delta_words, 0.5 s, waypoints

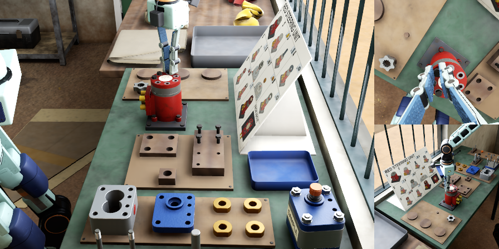R -59 559 1191, 0 100 0, 74 0 -67, 12. Base. Camera 1527, -1 53 85, 100 2 0

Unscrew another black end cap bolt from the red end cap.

R up 1 away 1 ccw 5 open 15 B500500500
